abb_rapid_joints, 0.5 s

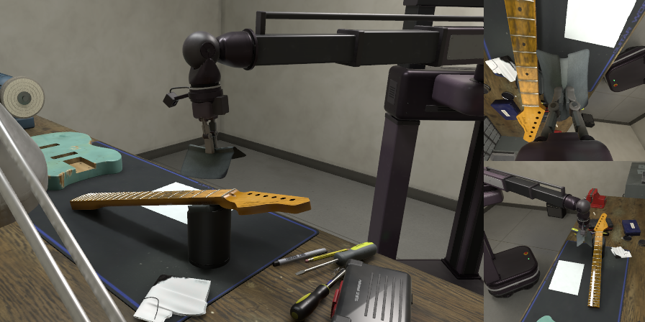R joints 66 237 237 6 -94 -127, 448 -853 204, 7 11 -99, -87 48 -1, 3. Torso joints 697. Camera 1304 -842 484, -94 6 -34, 5 100 3
MoveAbsJ [66.3,237.1,237.1,6.4,-93.9,-127.2], vmax, fine, tool0;
g_MoveTo 2.6;
Set_torso [697.4];

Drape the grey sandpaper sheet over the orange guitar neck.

MoveAbsJ [69.5,298.7,298.7,13.1,-98.3,-123.7], vmax, fine, tool0;
g_MoveTo 5.7;
